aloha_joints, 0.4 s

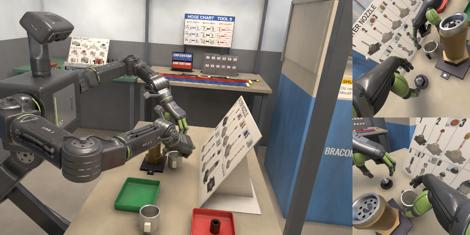R joints 85 32 -89 93 91 -39 41, 515 35 70, -27 51 -82, 88 47 0, 75, tips 15 2 124, 24 92 125, 6 91 125, -10 40 66, -21 39 60. L joints 107 56 -108 114 78 -50 34, 491 176 84, 0 -1 -100, -86 51 -1, 59, tips 15 -10 124, 24 -84 125, 6 -84 125, -10 -40 66, -21 -39 60. Torso joints 350. Base. Camera 581 -942 572, -7 94 -35, 99 10 6
[1.876, 0.980, -1.878, 1.988, 1.360, -0.881, 0.588, 0.62, 0.015, -0.010, 0.124, 0.024, -0.084, 0.125, 0.006, -0.084, 0.125, -0.010, -0.040, 0.066, -0.021, -0.039, 0.060, 1.481, 0.558, -1.559, 1.615, 1.595, -0.680, 0.723, 0.78, 0.015, 0.002, 0.124, 0.024, 0.092, 0.125, 0.006, 0.091, 0.125, -0.010, 0.040, 0.066, -0.021, 0.039, 0.060, 0.350, 0.000, 0.000, 0.000]

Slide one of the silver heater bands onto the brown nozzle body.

[1.876, 0.980, -1.878, 1.988, 1.360, -0.881, 0.588, 0.62, 0.015, -0.010, 0.124, 0.024, -0.084, 0.125, 0.006, -0.084, 0.125, -0.010, -0.040, 0.066, -0.021, -0.039, 0.060, 1.441, 0.554, -1.571, 1.605, 1.563, -0.650, 0.722, 0.78, 0.015, 0.001, 0.124, 0.024, 0.092, 0.125, 0.006, 0.092, 0.125, -0.010, 0.040, 0.066, -0.021, 0.039, 0.060, 0.350, 0.000, 0.000, 0.000]
